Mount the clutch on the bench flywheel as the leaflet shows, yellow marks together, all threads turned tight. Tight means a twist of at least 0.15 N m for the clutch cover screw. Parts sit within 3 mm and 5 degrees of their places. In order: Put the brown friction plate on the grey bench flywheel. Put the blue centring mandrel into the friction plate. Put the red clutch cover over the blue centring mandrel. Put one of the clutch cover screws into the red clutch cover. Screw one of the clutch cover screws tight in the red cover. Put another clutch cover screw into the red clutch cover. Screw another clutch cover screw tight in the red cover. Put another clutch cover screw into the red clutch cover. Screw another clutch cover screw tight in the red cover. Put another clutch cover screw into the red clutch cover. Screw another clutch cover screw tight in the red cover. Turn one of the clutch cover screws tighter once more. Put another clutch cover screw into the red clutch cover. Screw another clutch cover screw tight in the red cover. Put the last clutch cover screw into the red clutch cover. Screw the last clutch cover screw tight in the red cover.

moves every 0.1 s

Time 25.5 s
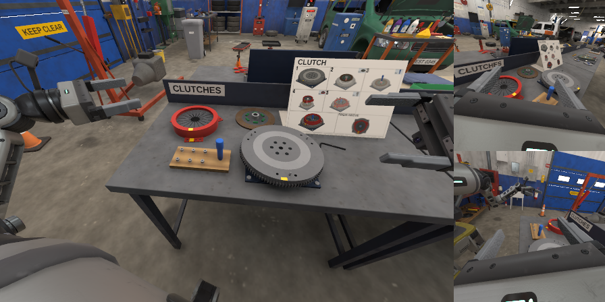C544 R566538306402507520516465592110e608574236 L441540347578507562561511421110e394578254 E520544

hold
B500500503
B501500512
B503500524
L499500500 B504500537
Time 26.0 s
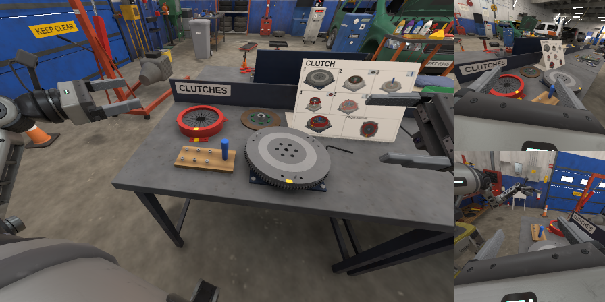C544 R566538306402507520516465592110e608574236 L441540347578507562561511422110e394578254 E520544

R499500501 B505500548
B506500557
L499501500 B507501564
L499501500 B508501571
B508501576
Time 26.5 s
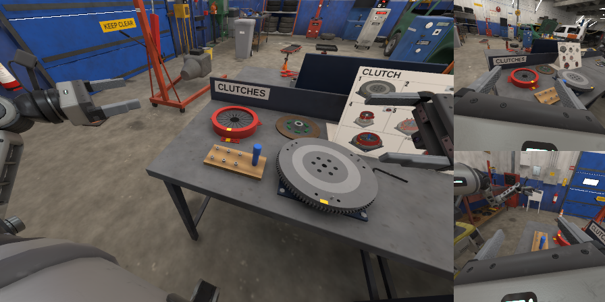C544 R566538306402507520516465592110e608574232 L441540346578507562561511422110e395578256 E520544

R499500500 B508500578
B508500578
R500500500 B508500576
B508501573
B507501568
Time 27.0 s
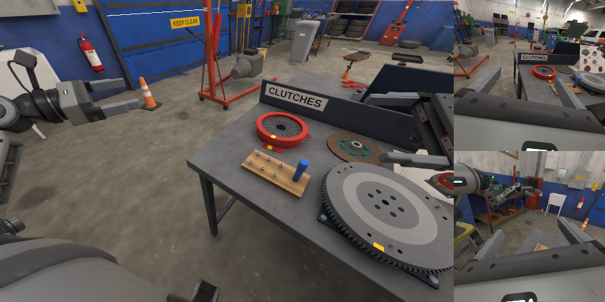C544 R566538306402507520516465592110e608574236 L441540346578507562561511422110e394578253 E520544

B506501561
B505500551
B504500541
B503500530
R501500499 L501500500 B502500518
